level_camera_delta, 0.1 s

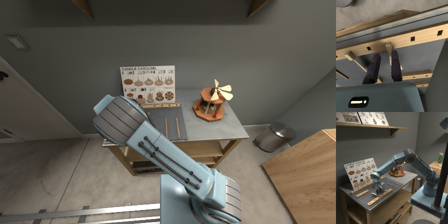R -273 591 378, 1 100 -7, -100 0 -3, 26. Base. Camera 660, 0 73 68, 100 0 0

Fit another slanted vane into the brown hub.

R496501498500498500500
